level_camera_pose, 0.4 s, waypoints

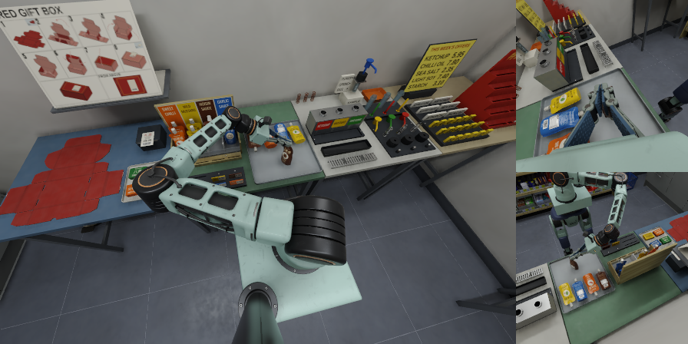R 132 606 502, 84 54 4, 4 0 -100, 2. Base. Camera 757, 0 87 50, 100 0 0
R533651376584554504504500400002 B500500500

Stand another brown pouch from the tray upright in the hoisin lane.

R533652376583555493492500400001
